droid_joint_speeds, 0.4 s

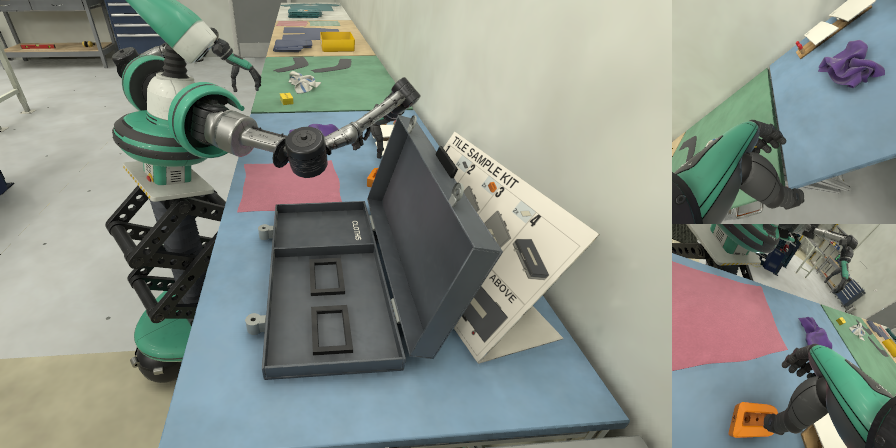R joints 84 71 -54 76 119 -107 -86, 475 -408 106, 1 1 -100, -16 99 1, 74, tips 15 3 125, 21 92 125, 4 92 125, -12 92 122, -27 90 109. L joints 89 92 -59 127 95 -68 11, 448 293 139, 0 -1 -100, -91 42 0, 72, tips 15 -5 125, 21 -91 125, 4 -93 125, -12 -91 122, -28 -93 108. Torso joints 173. Base. Camera -321 -1208 627, 52 62 -58, 77 -64 0

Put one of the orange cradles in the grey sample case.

[0.63, -0.28, -0.86, -0.56, 0.02, -0.28, -0.81, 0.37, 0.000, 0.025, 0.001, 0.000, -0.016, 0.001, 0.000, -0.009, 0.000, 0.000, -0.004, 0.000, 0.000, 0.000, 0.000, -0.02, 0.11, -0.03, -0.13, 0.16, 0.06, -0.34, 0.33, 0.000, 0.004, -0.001, 0.000, 0.001, 0.000, 0.000, 0.008, 0.000, 0.000, 0.000, 0.000, 0.000, 0.000, 0.000, 0.001, 0.000, 0.000, 0.000]
